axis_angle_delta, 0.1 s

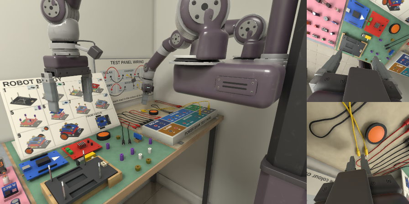R 626 -139 61, 9 14 -99, -85 53 0, 19. L 309 401 233, 1 0 -100, 30 -95 0, 94. Base. Camera -158 550 358, 68 -68 -27, -70 -71 1

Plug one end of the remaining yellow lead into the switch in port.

right position: 0.0 0.3 -1.4; rotation: -0.04 0.06 -1.00 1.0
left position: 0.0 0.0 0.0
base: 0.0 0.0 0.0
